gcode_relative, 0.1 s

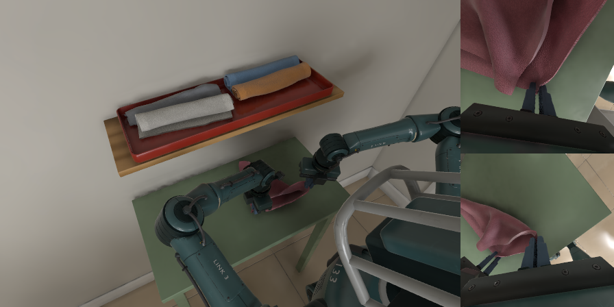R 408 -143 94, 14 3 -99, -52 -85 -10, 3. L 445 35 15, 3 0 -100, -99 10 -3, 9. Base. Camera 53 316 836, 60 -29 -75, -44 -90 -1

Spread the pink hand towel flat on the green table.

T1 G91 G1 X0.0 Y0.0 Z0.0 A0.0 B0.0 C0.0 S3.4
T2 G91 G1 X0.2 Y-0.2 Z-0.4 A0.2 B0.1 C0.0 S6.3
